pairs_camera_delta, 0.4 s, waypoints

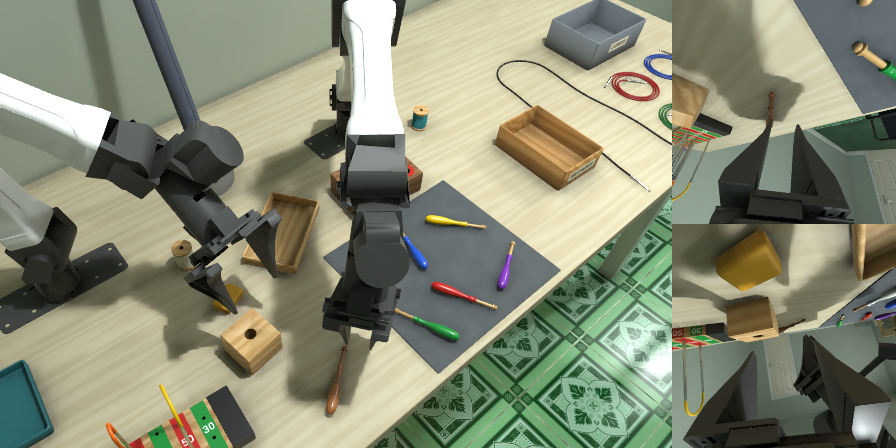R -118 91 772, 60 79 14, 65 -59 48, 75. L 33 158 757, -13 94 32, 97 18 -15, 30. Camera 729, 1 -65 -76

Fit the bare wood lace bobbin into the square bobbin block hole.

R: position x=-26 y=+29 z=-10 rotation rx=-2.5 ry=+1.9 rz=+0.0 | L: position x=-20 y=+0 z=+19 rotation rx=-0.1 ry=-1.6 rz=+0.1
